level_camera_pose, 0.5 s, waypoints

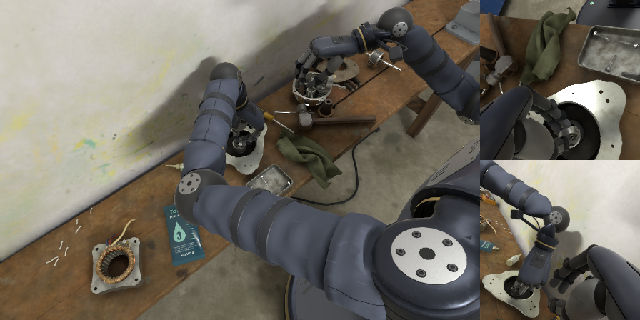R 146 580 584, -46 86 -20, -89 -46 6, 10, tips 15 34 125, 24 60 126, 7 59 126, -10 40 66, -22 39 60. L -21 740 529, -36 93 -2, -93 -36 -9, 5, tips 15 -37 124, 23 -57 125, 7 -57 125, -10 -40 61, -21 -40 55. Base. Camera 783, -3 85 53, 100 3 0
R536645396454586480411454506010t500500500i500500500m500500500r500500500l500500500 L495685382464593498407464491005t500500500i500500500m500500500r500500500l500500500 B500500500

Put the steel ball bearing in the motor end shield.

R536645396454586480411454506011t500499500i499500500 L494685382483599499402483491000t502485494i498509497m499509496r500499496l500499497
